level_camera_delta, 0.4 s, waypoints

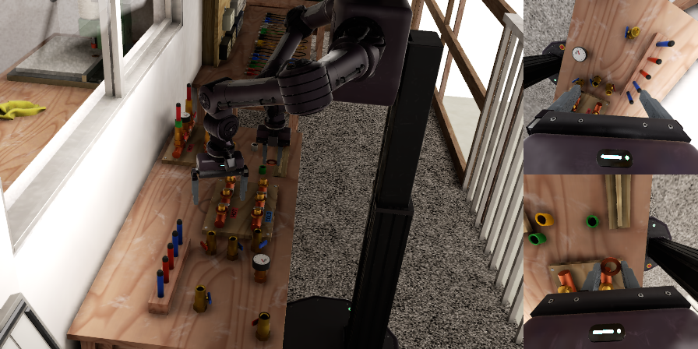R 95 999 1765, 0 100 0, 100 0 -10, 36. L -57 842 1285, 0 100 0, -97 0 -24, 110. Base. Camera 1097, 3 51 86, 100 -6 0

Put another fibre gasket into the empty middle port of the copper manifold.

R475497380500500500496 L500500500 B500500500
